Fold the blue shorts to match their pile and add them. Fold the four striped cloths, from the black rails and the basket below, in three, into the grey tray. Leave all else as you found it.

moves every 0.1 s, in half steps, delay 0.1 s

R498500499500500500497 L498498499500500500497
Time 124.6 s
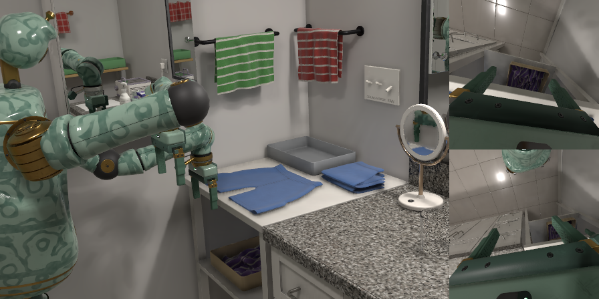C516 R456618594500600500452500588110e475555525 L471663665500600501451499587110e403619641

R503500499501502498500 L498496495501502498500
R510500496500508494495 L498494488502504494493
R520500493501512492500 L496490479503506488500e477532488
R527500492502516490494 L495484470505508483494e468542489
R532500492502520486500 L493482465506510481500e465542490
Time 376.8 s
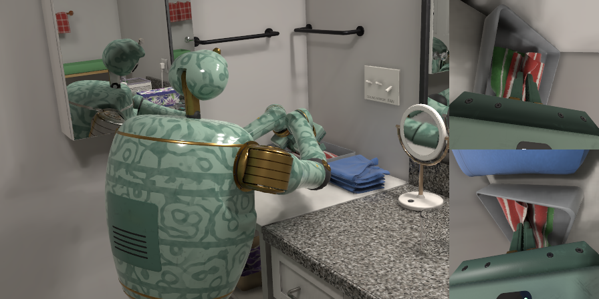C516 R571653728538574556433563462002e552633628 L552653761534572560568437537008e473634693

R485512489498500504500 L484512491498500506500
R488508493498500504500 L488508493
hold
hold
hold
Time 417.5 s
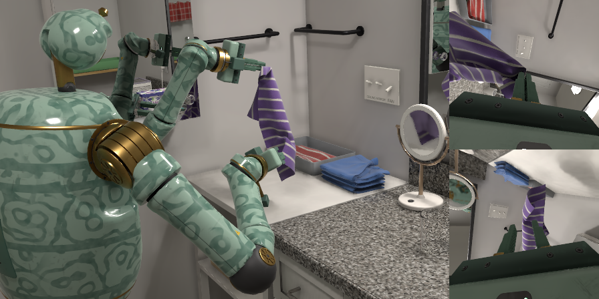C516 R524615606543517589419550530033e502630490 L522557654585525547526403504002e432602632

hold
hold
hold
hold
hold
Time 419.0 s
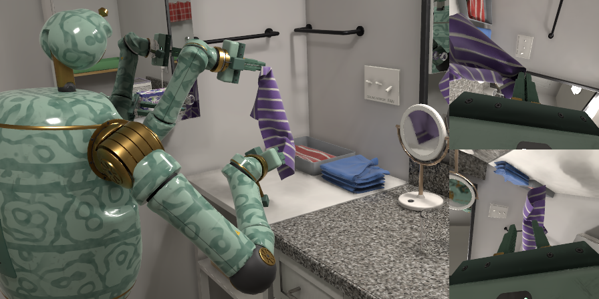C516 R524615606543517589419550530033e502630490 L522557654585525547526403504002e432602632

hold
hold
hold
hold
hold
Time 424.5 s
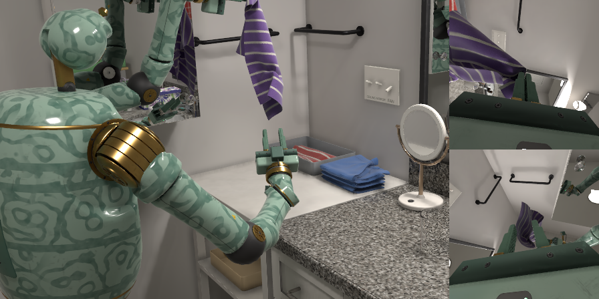C516 R525602634498441581400500498033e499631522 L514509649586520548521402502002e438564631

hold
hold
R500498504501496498500
R504496510503494499500
R506494516502490501500
R505494519502488501500
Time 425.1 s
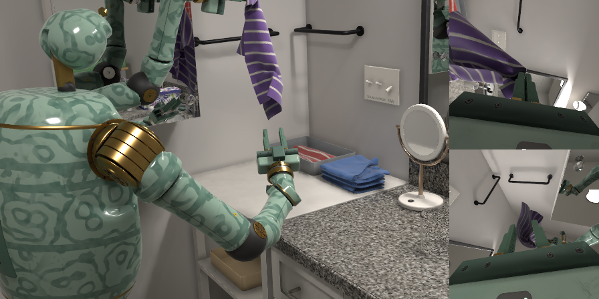C516 R525602635496441580400500495033e500630524 L514508649586520548521402502002e438564631

R505492524504486502500
R503492525504484502500
R503490523503484499500
R502488522503484499500
R498488521502486501500
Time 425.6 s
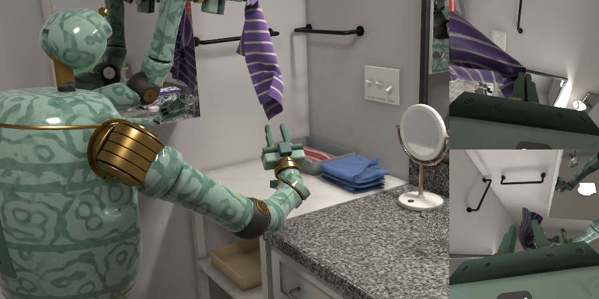C516 R527600641486438577402500482033e503622534 L514509650586520548521402502002e438564631

R496488520502488501500
R494486519
R494484519
R494484519
R494482519
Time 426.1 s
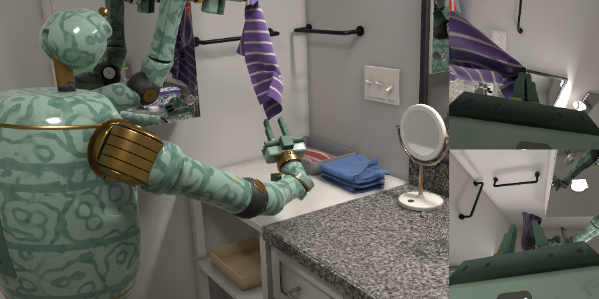C516 R526596646479437575404500474033e502614544 L514509650586520548521402502002e438564631

R494482519
R493484517
R493486512
R494488508
hold
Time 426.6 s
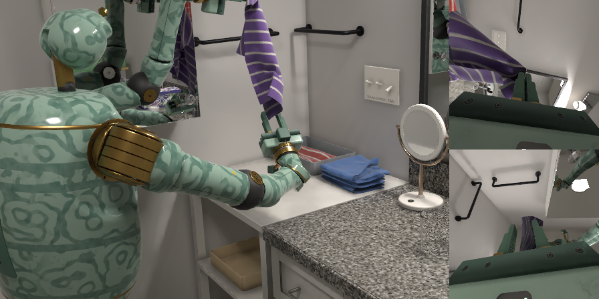C516 R525592651480437575404500474033e501611549 L514509650586520548521402502002e438564631

hold
hold
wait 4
R499498497500500500491
hold
hold
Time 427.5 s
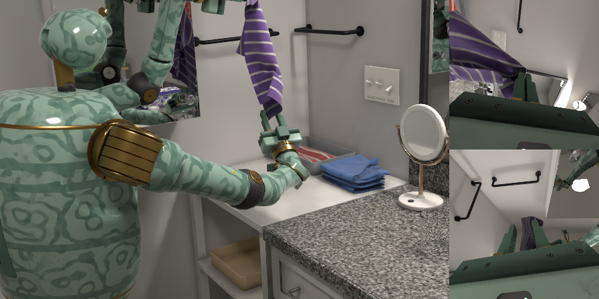C516 R524591652480437575403500474033e501611549 L514509650586520548521402502002e438564631

hold
hold
hold
hold
hold
R497498501500500500492
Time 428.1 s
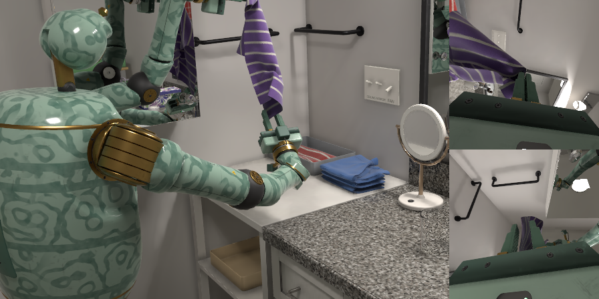C516 R525591652480437575403500474024e501611548 L514509650586520548521402502002e438564631

hold
hold
hold
R500498500500500500493
hold
hold
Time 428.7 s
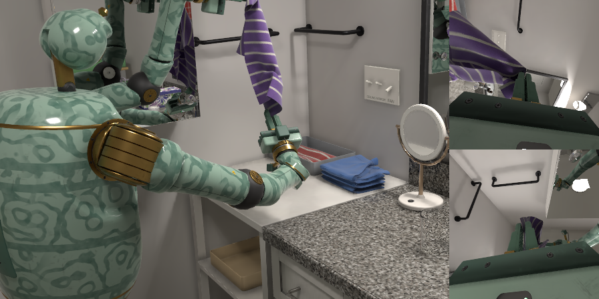C516 R524591652480437575403500474007e501611549 L514509650586520548521402502002e438564631

hold
R498498499500500500495
hold
hold
hold
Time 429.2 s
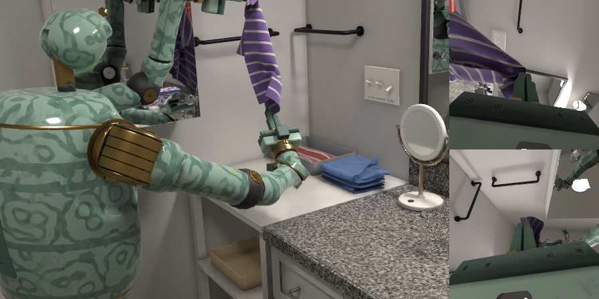C516 R524591652480437575403500474002e501611549 L514509650586520548521402502002e438564631

hold
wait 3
R505500489499504497500 L497504503
R512500477496508494500 L494508508
R521498465493514491500 L495514511499502497500
R524498458491518490500 L495516513497502497500
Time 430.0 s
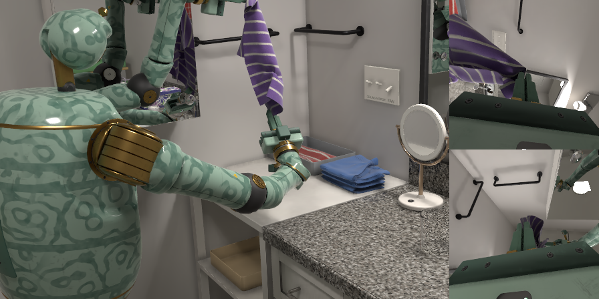C516 R526591650481439577403501477002e503613544 L514510651586520548521402502002e438565632

R526498452489520489500 L493522517496502498500
R528496449490522487500 L490524518496502498500
R530494450488522486500 L492526518497502497500
R528492453488522486500 L493526517497502497500
R527492455488522486500 L493528517
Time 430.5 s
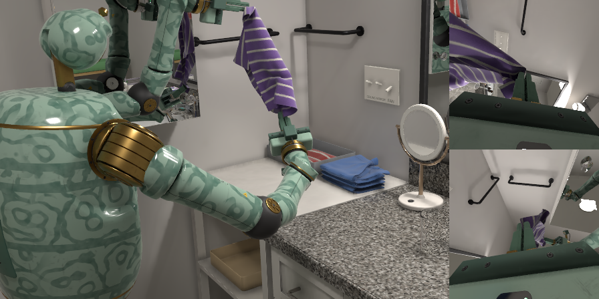C516 R533591637491449585401511495002e509620524 L512516655587519545519402505002e436573635

R525492456490522487500 L494530515496502498500
R524490458490522487500 L495530513496504498500
R523490460488522486500 L495530513497502497500
R522492462488522486500 L497532512497502497500
R522488464488522486500 L498534510494502498500
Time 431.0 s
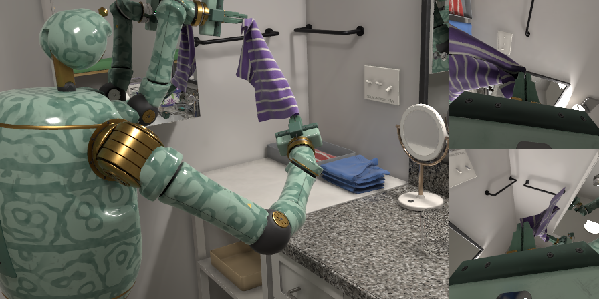C516 R541589626503459591404524514002e512621509 L511524659589518543517402507002e434581638

R520486467488522488500 L498534510491500496500
R520482467485522489500 L498534510489500495500
R520478467485520489500 L498536510489500495500
R521474465486520488500 L499538508489500495500
R519472465486522488500 L499540508489500495500
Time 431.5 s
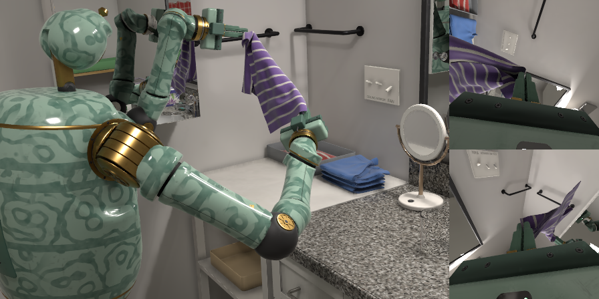C516 R547585616519470594412537529002e514617498 L511534662590518540513402515002e431591639

R518468466486522488500 L500542506489502495500
R517464470484520487500 L500542506490502494500
R517464475483520489500 L500542506489500495500
R514464476485520489500 L500544506489500495500
R512462477486520488500 L500546506489500495500
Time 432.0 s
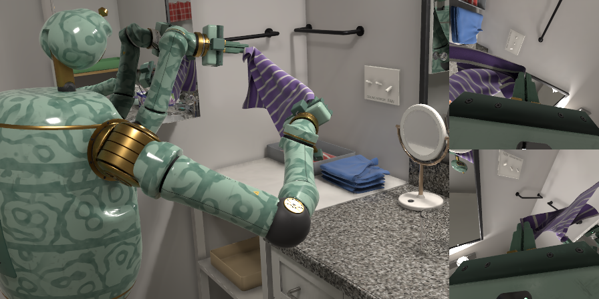C516 R553576607534481592424552539002e519605488 L511546664591518538509404525002e428601638

R510464482484522487500 L498546506489500495500
R508464486483522489500 L498548504487500495500
R503468493483518489500 L498550504485500494500
R499468497481516488500 L497552501483500493500e486542481
R494468504479514489500 L497554501481500494500e486542477
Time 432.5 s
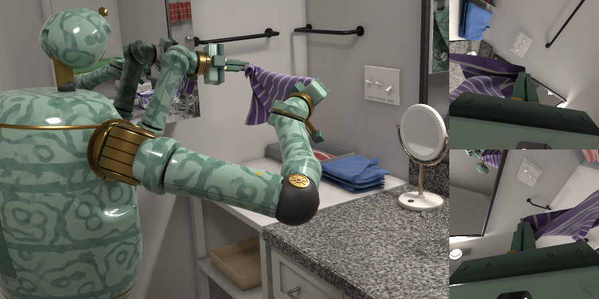C516 R555568603549489587438565543002e523594487 L511558666592518536505406535002e423612636

R492466510477512488500 L497558501479500493500e483542478
R488466514477512488500 L497558501479500493500e479542478
R486466518477512488500 L497560501479500493500e479540478
R483466521477512488500 L497560501478500491500
R482470523477512488500 L497562501478498491500
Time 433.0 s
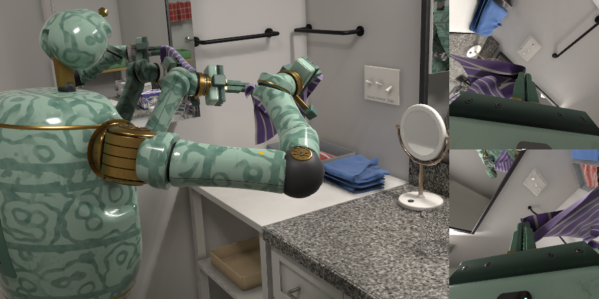C516 R553558606559501580452581534002e526583495 L511576666593518532499415553002e419623630

R481472525477512488500 L497560501479498493500
R480474528477510488500 L497560501479500493500
R475478533477506488500 L497558501477500493500
R471482538474504489500 L497554501477500493500
R469482543474502489500 L496554498476500494500e486522472
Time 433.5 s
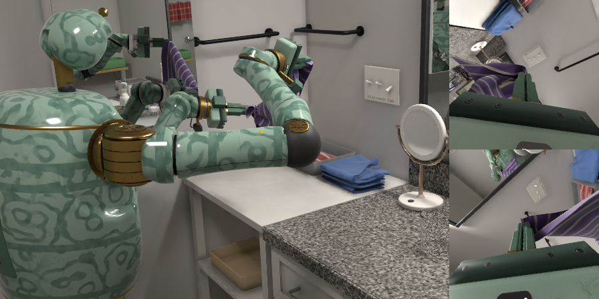C516 R549551612567511574464591520002e527574510 L511591667594518529493427568002e412632624

R466484551474502489500 L494554498476500494500
R463486554476502490500 L496548498477500493500
R463490554478500491500 L496542500479500493500
R471492544483500493500 L496534500484500496500
R478494532487500495500e484474534 L496524498488498497500
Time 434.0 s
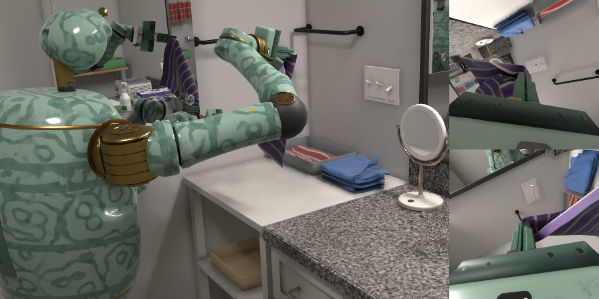C516 R539547627570522568474596495002e523565528 L510607667595518525488446584002e408638618

R487496516 L499512497
hold
hold
hold
hold
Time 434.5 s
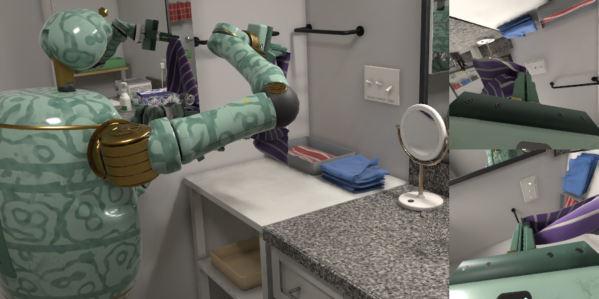C516 R536547632570524567476597490002e521561533 L510610667595518525487451586002e407639617

hold
hold
hold
hold
hold
